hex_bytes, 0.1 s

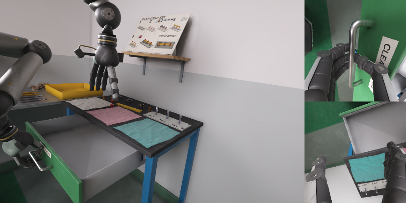R -149 120 532, 0 100 0, -62 0 78, 126, tips 0 -75 145, 23 74 147, 0 74 147, -23 74 147. L -438 452 574, 31 88 36, 57 -47 67, 0, tips 0 2 142, 23 -11 145, 0 -11 145, -23 -10 145. Base. Camera 1153, 3 25 97, 99 -11 0

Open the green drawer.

8008008008008008000008008008008008008008008008008008008007F87E17F0800800800FFF800800800800800800800800800800800800800800800
